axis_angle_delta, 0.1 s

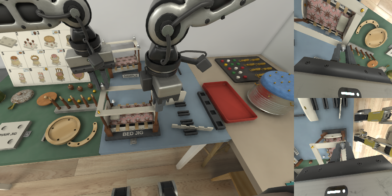R 323 -63 177, 0 0 -100, -99 -14 0, 16. L 424 107 177, 0 0 -100, -20 98 0, 16. Base. Head -6 49. Camera 118 -9 443, 66 -7 -75, -11 -99 0

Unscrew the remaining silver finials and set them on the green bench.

right position: 0.0 0.0 0.0; rotation: 0.00 0.00 1.00 26.0; gripper: 0.0
left rotation: 0.00 0.00 1.00 27.0; gripper: 0.0
base: 0.0 0.0 0.0
